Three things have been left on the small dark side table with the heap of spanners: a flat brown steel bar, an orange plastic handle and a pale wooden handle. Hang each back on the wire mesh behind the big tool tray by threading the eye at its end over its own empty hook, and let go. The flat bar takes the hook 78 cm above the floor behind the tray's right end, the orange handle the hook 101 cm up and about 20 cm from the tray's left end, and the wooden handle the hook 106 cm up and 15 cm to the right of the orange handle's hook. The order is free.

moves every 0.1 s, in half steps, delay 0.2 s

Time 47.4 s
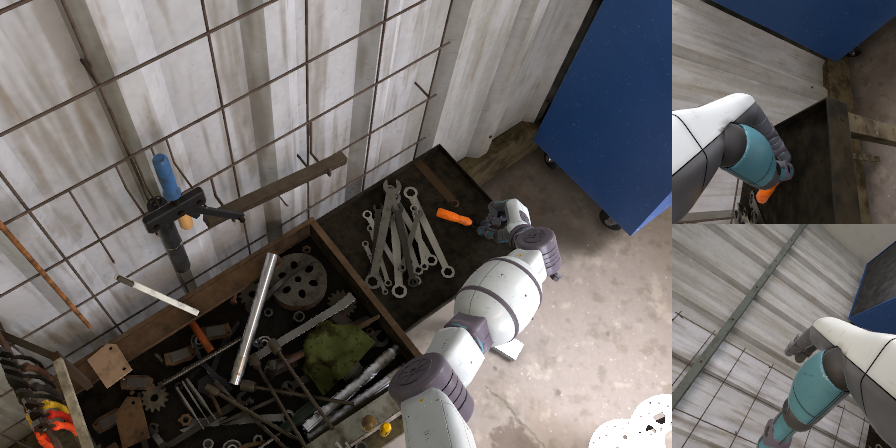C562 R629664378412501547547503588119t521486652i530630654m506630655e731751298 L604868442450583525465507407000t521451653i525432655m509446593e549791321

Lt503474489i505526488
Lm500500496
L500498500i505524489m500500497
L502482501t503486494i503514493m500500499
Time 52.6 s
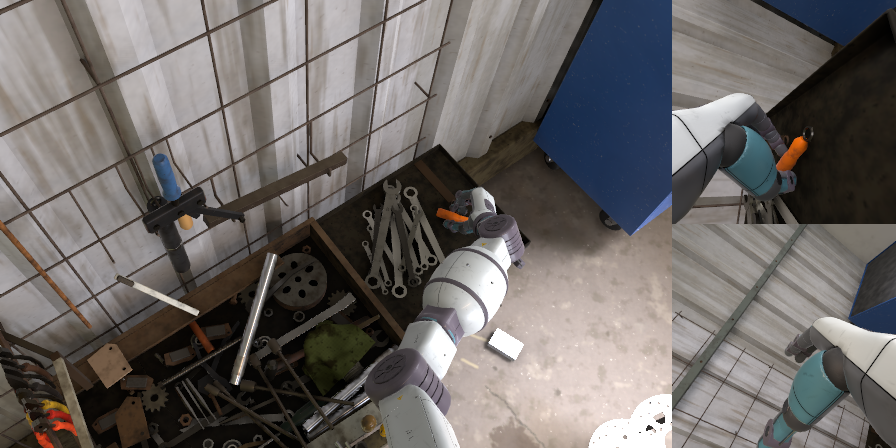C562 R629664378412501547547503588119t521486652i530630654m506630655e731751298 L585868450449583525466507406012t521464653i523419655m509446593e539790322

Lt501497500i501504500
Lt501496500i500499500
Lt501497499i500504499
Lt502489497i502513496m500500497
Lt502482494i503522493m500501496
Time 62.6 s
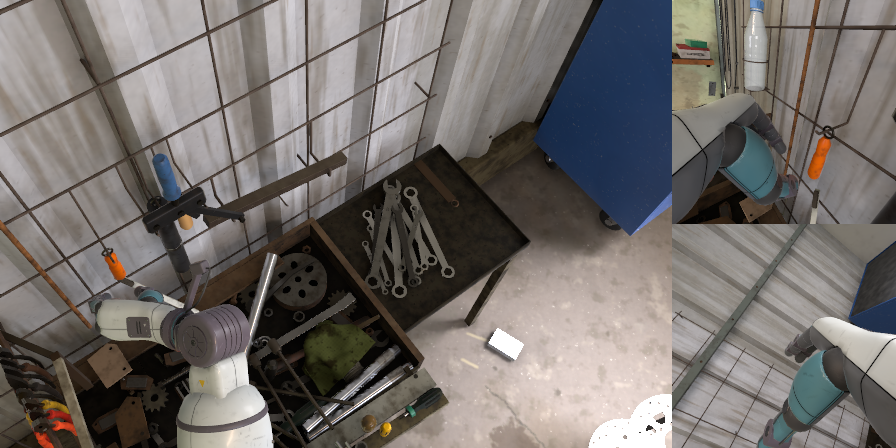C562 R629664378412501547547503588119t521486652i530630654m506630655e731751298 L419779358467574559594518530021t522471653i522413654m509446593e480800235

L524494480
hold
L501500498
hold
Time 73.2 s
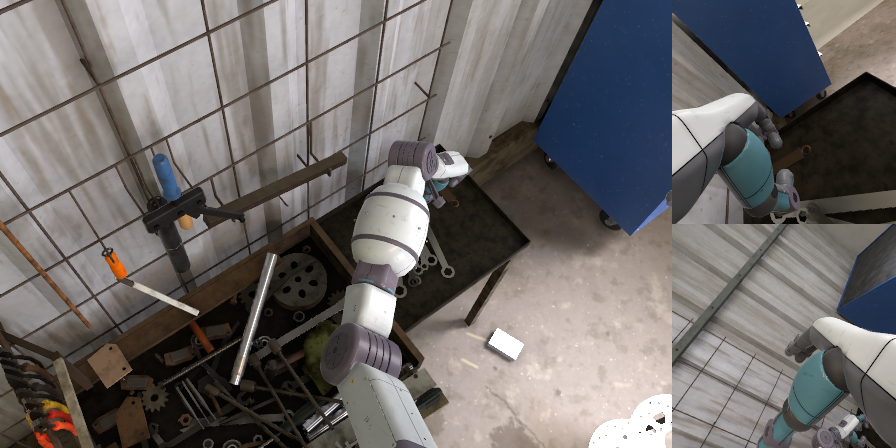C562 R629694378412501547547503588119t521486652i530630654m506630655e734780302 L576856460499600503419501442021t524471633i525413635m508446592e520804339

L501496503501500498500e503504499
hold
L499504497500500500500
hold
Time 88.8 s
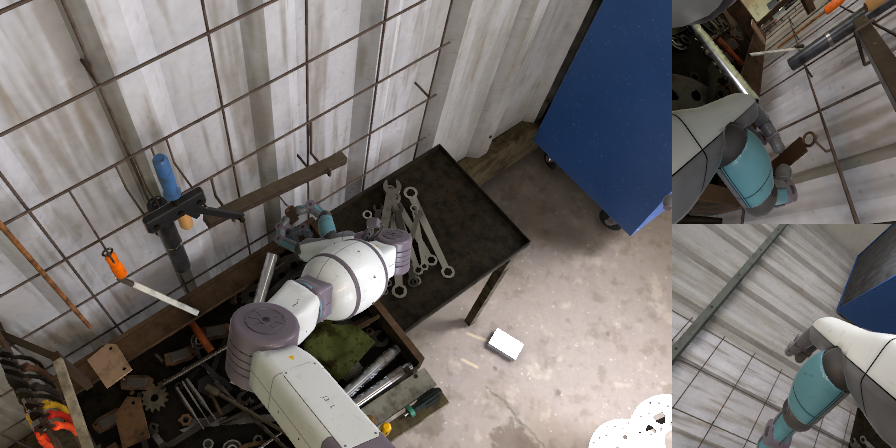C562 R628694378412501547547503588119t521486652i530630654m506630655e734781303 L486840434441511580577477559009t524463634i527424635m509444579e477775337

L502490497492502494500t501486494i502513494
L503492499493502495500
hold
L500498500
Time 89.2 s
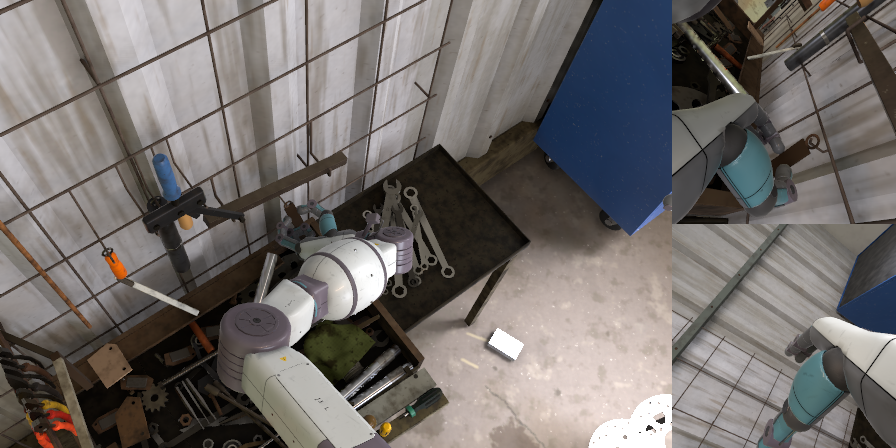C562 R628694378412501547547503588119t521486652i530630654m506630655e734781303 L487838433444519581577477559009t524463634i526424635m509444579e474772336

hold
hold
L497502501
L494504501
L492506504
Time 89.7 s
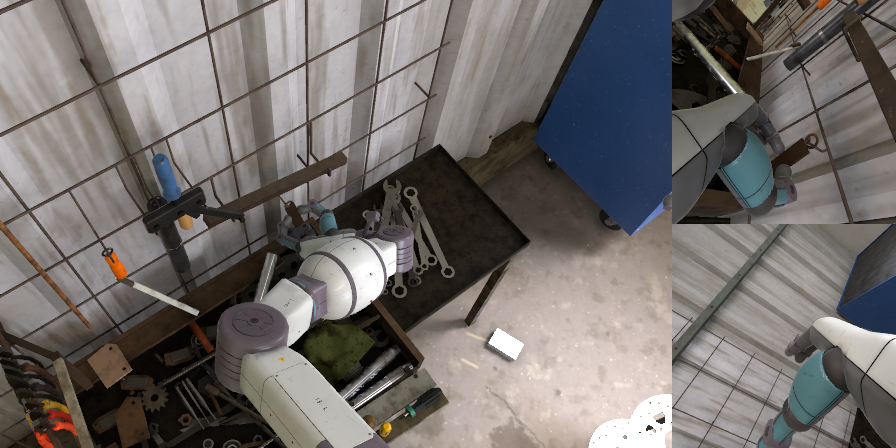C562 R628694378412501547547503588119t521486652i530630654m506630655e734780303 L487837433444520581577477559009t524463634i526424635m509444579e473772336

L489508509
L487506515501500498500
L488506518504502498500
L489504519505502496500
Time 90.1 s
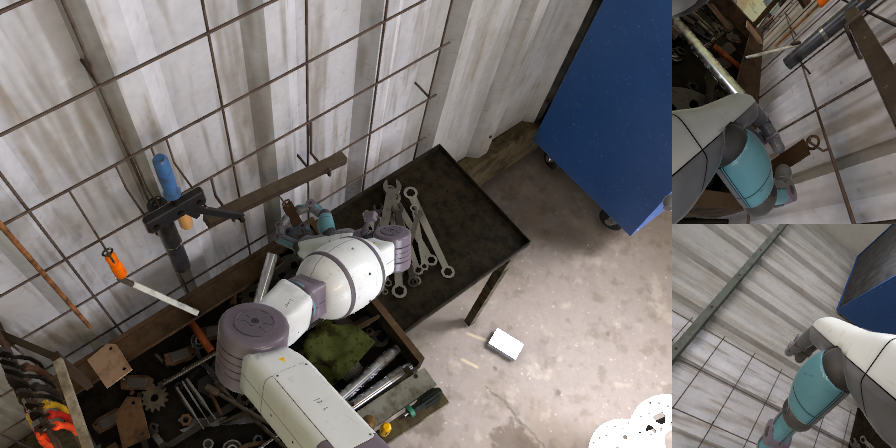C562 R628694378412501547547503588119t521486652i530630654m506630655e734780303 L485839434444519581577477559009t523463634i526424635m509444579e474772336

L491504516504500498500
L496500509503500499500
hold
hold
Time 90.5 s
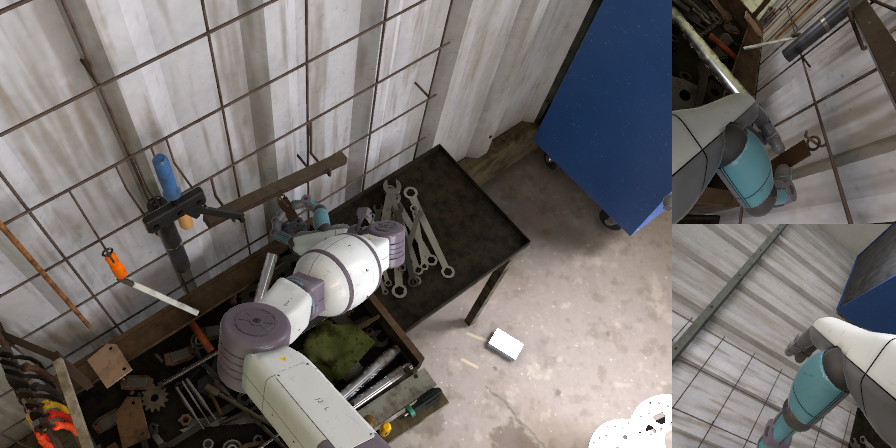C562 R628694378412501547547503588119t521486652i530630654m506630655e734780303 L483840438445518581577474558009t523463634i526424635m509444579e474773336

hold
hold
Lt501493497i501507497
Lt500501500i500501500
Li500499500
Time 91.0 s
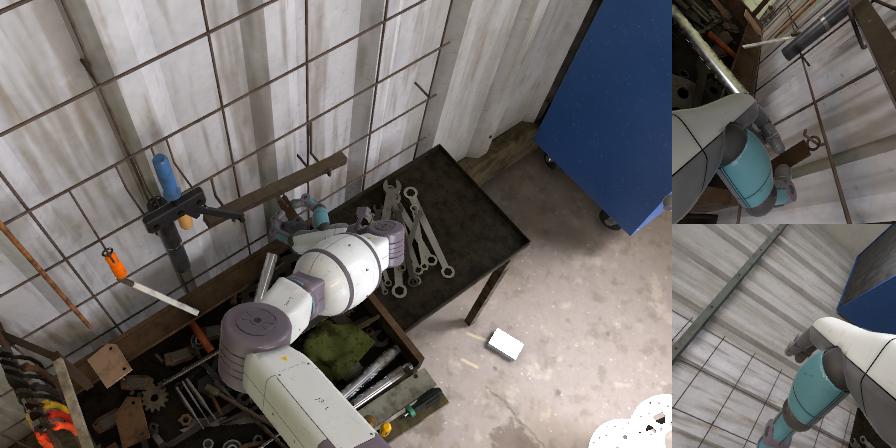C562 R628694378412501547547503588119t521486652i530630654m506630655e734780303 L483840438445518582577474558009t523463634i526424635m509444579e474773336

Lt500501500
L500500500t500502500i500498500
Li500498500
Lt500505500i499495500m500500501
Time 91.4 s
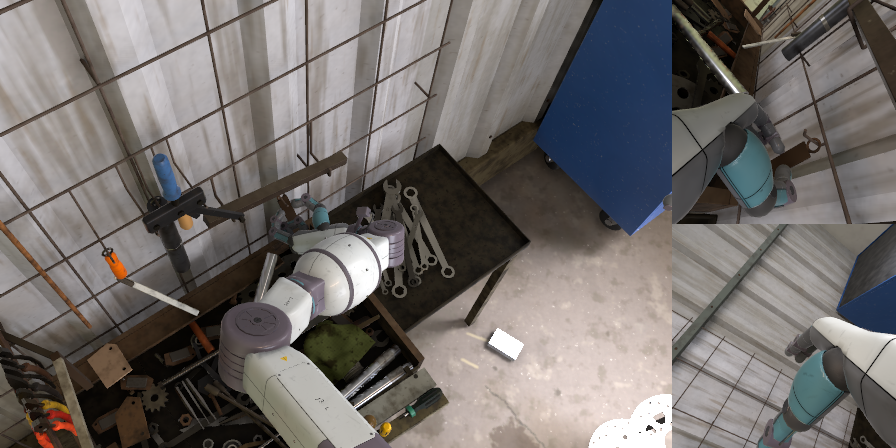C562 R628694378412501547547503588119t521486652i530630654m506630655e734780303 L483840438445518582577474558010t523464634i526423635m509444579e474773336

Lt501507501i499491500m500501506
Lt501505500m500502509
Lm500502509
Lt500500499m500500507
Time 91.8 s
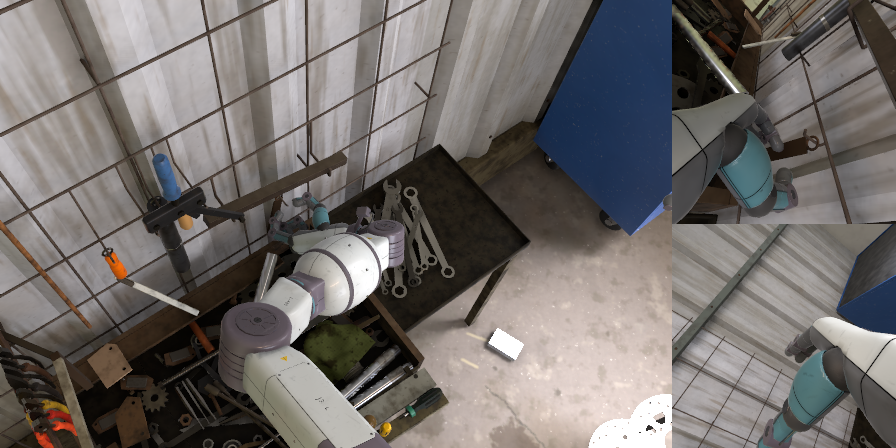C562 R628694378412501547547503588119t521486652i530630654m506630655e734780303 L483840438445518582577474558020t524470634i525415635m509445583e474773336

hold
Lm500499503
hold
Lm500500501
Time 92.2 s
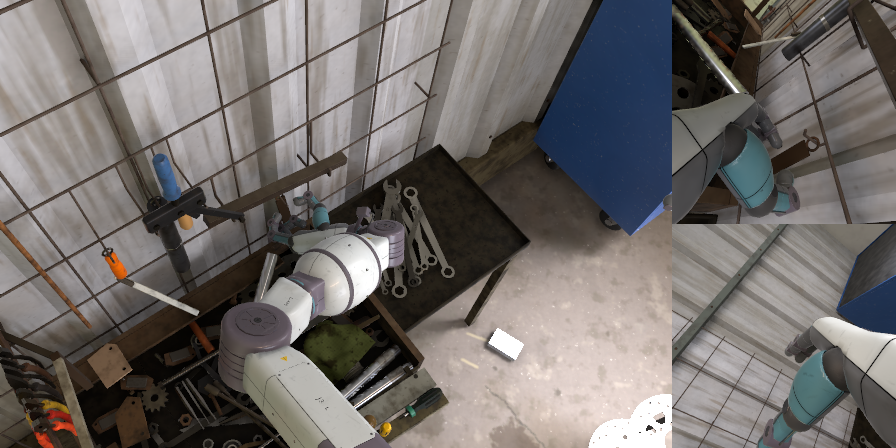C562 R628694378412501547547503588119t521486652i530630654m506630655e734780303 L483840438445518582577474558021t524471633i525413635m509446592e474773336

hold
L506498495
L520494485e499494502
L539482478e499490504
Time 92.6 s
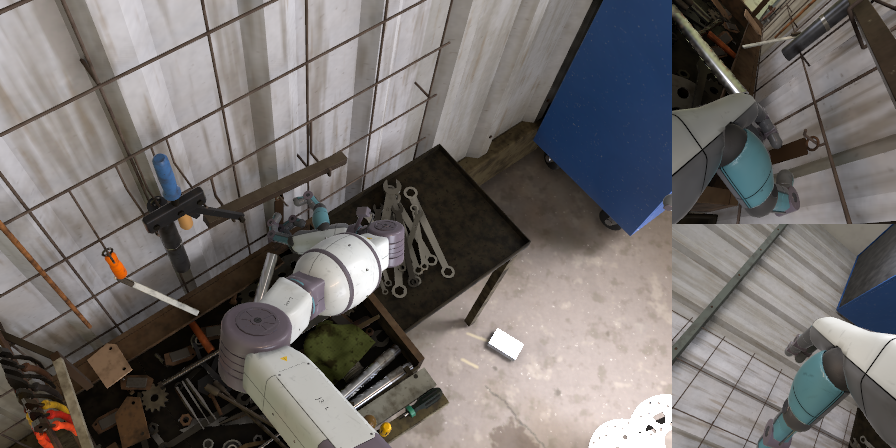C562 R629694378412501547547503588119t521486652i530630654m506630655e734780303 L483840438445518582577474558021t524471633i525413635m509445593e474773336

L554464479
L567448481500502500500
L577436480498504499500
L581432474497510498500
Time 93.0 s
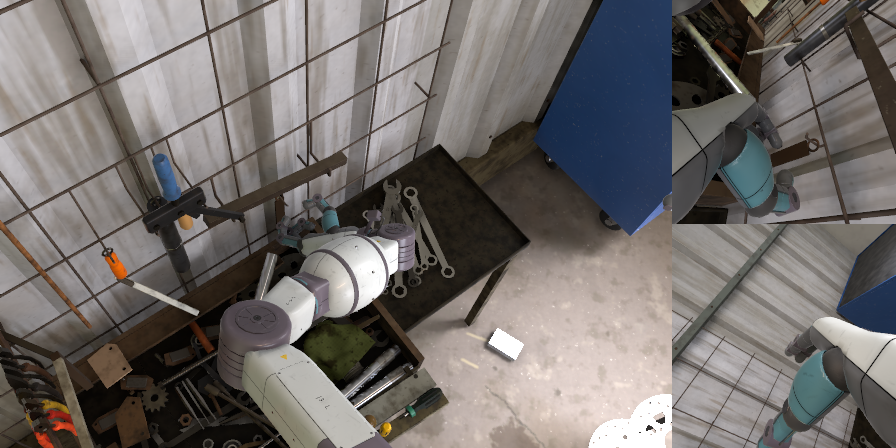C562 R628694378412501547547503588119t521486652i530630654m506630655e734781304 L491835434445518582578474557021t524471633i525413635m509445593e474770337

L580436468495520497500
L572444467493526495500
L561452472492524497500
L549464478494520498500
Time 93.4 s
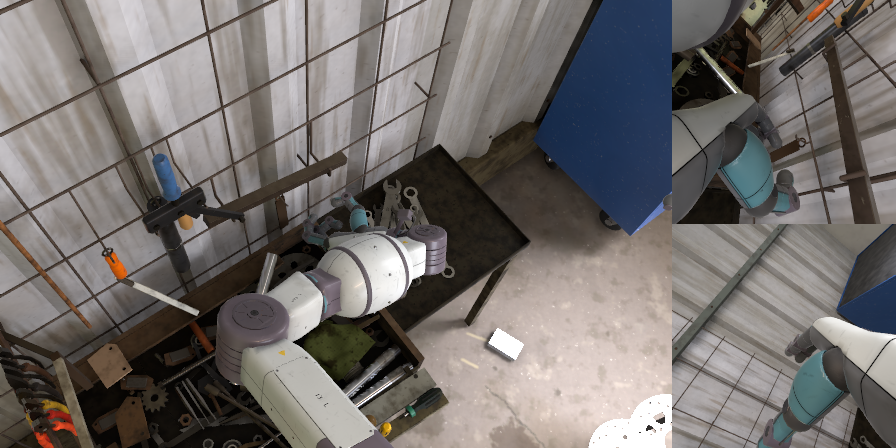C562 R629694378412501547547503588119t521486652i530630654m506630655e734781304 L506823429452521585581474552021t524471633i525413635m509445593e473767338

L536476483496514499500
L522484489497510498500
L511492495
L503498499
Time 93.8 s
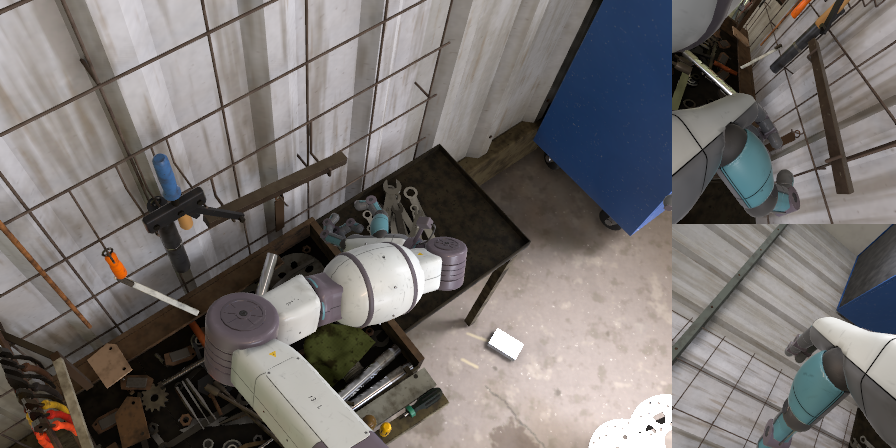C562 R629694378412501547547503588119t521486652i530630654m506630655e734781303 L517815424466526590588474540021t524471633i525413635m509445593e469762336

hold
hold
hold
hold
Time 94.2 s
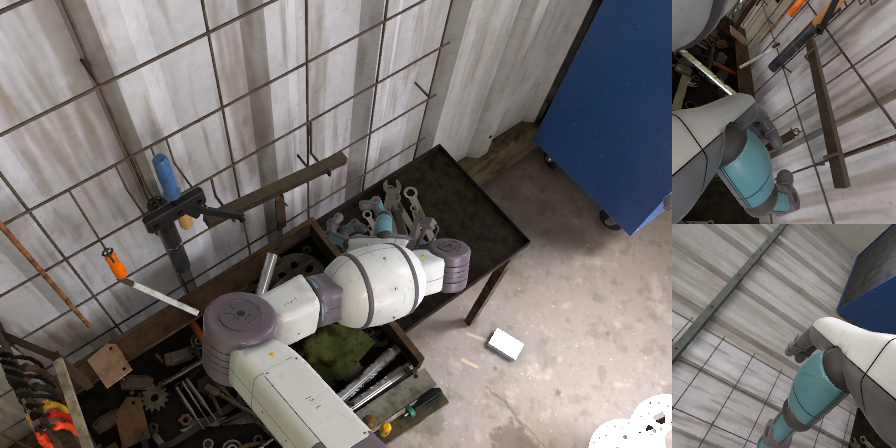C562 R628694378412501547547503588119t521486652i530630654m506630655e734781303 L518815423467527591588474539021t524471633i525413635m509445593e469762336

hold
hold
hold
hold
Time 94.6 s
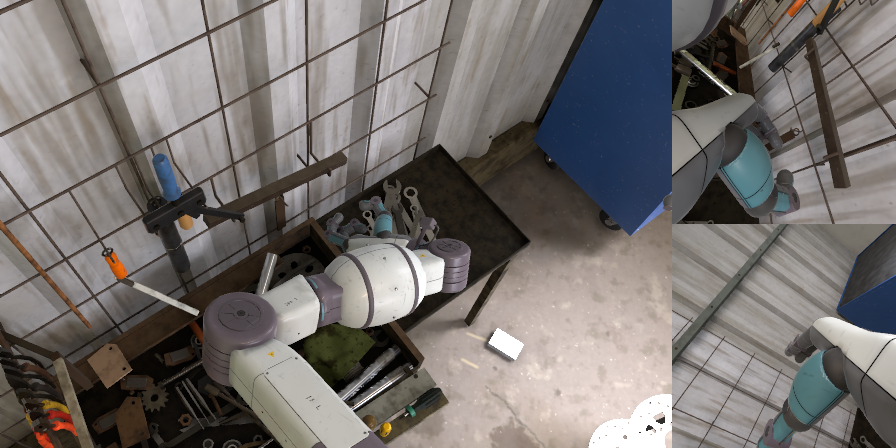C562 R628694378412501547547503588119t521486652i530630654m506630655e734780303 L518815423467527591588474539021t524471633i525413635m509445593e469762336

hold
hold
hold
hold
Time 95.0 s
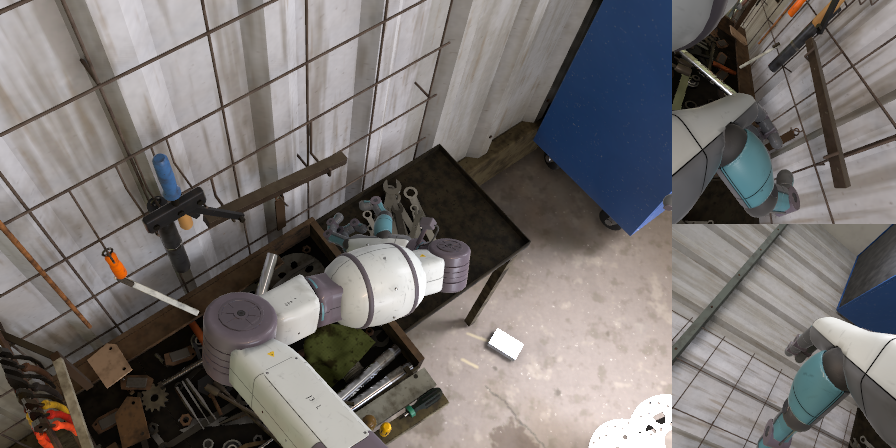C562 R629694378412501547547503588119t521486652i530630654m506630655e734780303 L518815423467527591588474539021t524471633i525413635m509445593e469762336

done
